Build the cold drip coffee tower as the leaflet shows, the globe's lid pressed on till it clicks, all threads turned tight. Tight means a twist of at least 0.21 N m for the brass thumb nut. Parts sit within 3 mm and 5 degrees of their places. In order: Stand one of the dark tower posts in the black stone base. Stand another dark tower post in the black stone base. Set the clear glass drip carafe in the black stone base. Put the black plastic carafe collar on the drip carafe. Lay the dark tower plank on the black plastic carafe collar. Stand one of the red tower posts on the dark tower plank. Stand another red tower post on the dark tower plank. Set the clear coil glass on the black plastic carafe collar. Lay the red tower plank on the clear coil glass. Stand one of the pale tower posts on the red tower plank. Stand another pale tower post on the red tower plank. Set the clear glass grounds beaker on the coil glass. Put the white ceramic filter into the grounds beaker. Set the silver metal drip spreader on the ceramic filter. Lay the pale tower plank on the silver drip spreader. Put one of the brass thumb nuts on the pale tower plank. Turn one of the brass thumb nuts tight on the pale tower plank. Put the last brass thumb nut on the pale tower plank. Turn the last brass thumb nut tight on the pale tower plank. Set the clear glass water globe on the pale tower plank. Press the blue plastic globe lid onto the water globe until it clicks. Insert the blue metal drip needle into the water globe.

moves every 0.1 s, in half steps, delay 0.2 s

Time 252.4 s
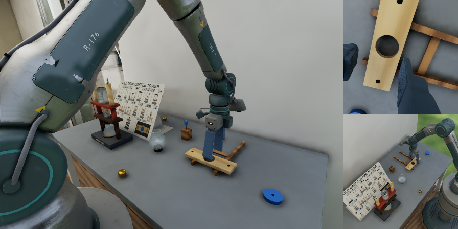C520 R537594395498600502566500575066e490460348

R498542500
R496534498
R496522496
R496508496502500500500
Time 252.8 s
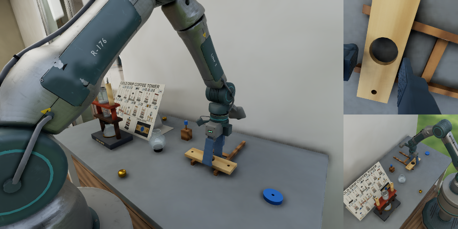C520 R537603395497600501567501574066e493465351

R498502498
hold
R498498500
R498498500500500500483
